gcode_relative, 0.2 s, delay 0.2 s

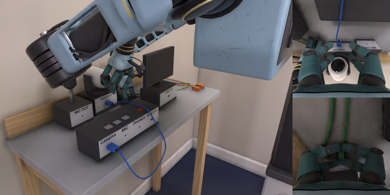R 549 -139 -7, 9 -3 -100, -94 33 -9, 0, tips 19 -7 108, 19 8 108, -19 5 106, -19 -5 106. L 459 -9 128, 33 -1 -94, 1 100 -1, 36, tips 18 26 131, 19 -26 131, -19 -26 131, -19 26 131. Base. Camera -91 536 417, 56 -73 -40, -79 -61 0

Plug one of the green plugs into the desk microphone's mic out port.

T1 G91 G1 X-0.4 Y0.4 Z16.0 A0.8 B0.0 C-0.5 S0.0
T2 G91 G1 X2.7 Y20.0 Z23.5 A-12.2 B0.3 C-0.5 S36.0
